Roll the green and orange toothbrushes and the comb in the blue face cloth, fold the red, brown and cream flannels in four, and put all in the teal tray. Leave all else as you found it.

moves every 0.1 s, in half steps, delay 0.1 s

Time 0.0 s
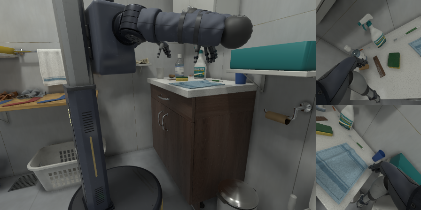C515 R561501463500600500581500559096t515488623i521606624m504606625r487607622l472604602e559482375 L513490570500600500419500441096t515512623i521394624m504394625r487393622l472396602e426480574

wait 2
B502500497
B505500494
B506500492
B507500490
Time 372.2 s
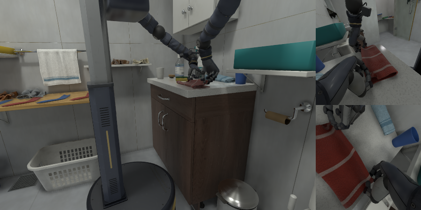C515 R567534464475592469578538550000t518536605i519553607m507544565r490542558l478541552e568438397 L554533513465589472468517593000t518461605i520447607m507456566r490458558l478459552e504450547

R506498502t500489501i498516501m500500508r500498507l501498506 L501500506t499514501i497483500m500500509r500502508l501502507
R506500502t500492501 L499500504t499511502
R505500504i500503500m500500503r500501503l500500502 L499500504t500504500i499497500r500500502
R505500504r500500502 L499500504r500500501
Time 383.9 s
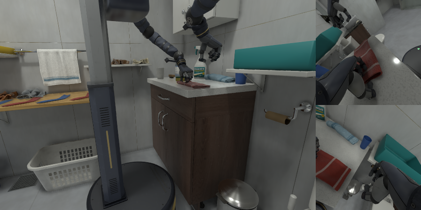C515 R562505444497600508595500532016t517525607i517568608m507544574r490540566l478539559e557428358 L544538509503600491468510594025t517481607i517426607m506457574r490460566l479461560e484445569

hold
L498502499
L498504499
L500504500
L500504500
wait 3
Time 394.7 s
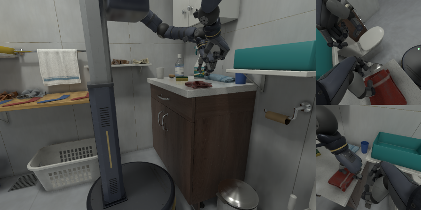C515 R562502434484587547595500533016t517525607i517568608m507544574r490540566l478539559e539417337 L560517461494598518467481592019t517477606i517429608m507456574r490460566l479461560e510450537

L480446545479492492500
L479448546480490493500
L479452549484488496500
L477460555490482497500
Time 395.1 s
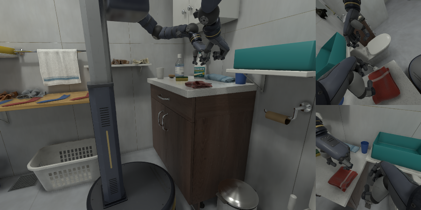C515 R562502434484587547595500533016t517525607i517568608m507544574r490540566l478539559e539417337 L556506471499600503459497591019t517477606i517429608m507456574r490460566l479461560e499449554

L475468558494478498500
L474472560497476500500
L476472561499474502500
L476474561500472500500
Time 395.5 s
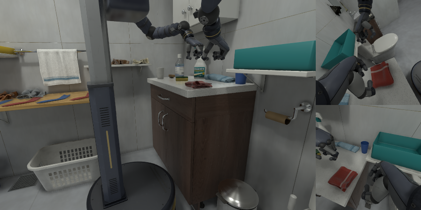C515 R562502434484587547595500533016t517525607i517568608m507544574r490540566l478539559e539417337 L550499484500600500443500582019t517477606i517429608m507456574r490460566l479461560e488447566

L474474563502472501500
L474474563502474501500
L476474561500474500500
L477478555500476500500
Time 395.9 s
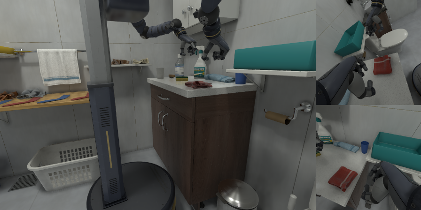C515 R562502434484587547595500533016t517525607i517568608m507544574r490540566l478539559e539417337 L545493498500600500427500568019t517477606i517429608m507456574r490460566l479461560e475444575

L479482546502480501500e461478526
L487486532502486501500
L493492520500492500500
L497496508
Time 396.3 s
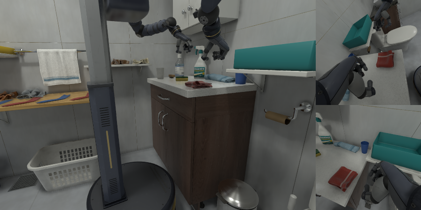C515 R562502434484587547595500533016t517525607i517568608m507544574r490540566l478539559e539417337 L541490505500600500420500559019t517477606i517429608m507456574r490460566l479461560e468440579

hold
hold
hold
L500500507500496500500t500498500i500502500
L497500518500490500500t500495499i501505499m500500499r500500498l500500498
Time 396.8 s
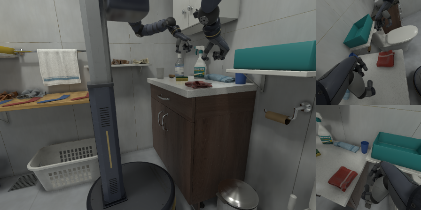C515 R562502434484587547595500533016t517525607i517568608m507544574r490540566l478539559e539417337 L541489506500600500419500559019t517477606i517429608m507456574r490460566l479461560e468440579

L495500534500484500500t500498500i500502500m499500500r500500499l500500499
L495498548500476500500t500501500i500499500m500500501r501500500l500501500
L492496559500470500500m500500501r500500501l500500501
L490496565500466500500i500499500
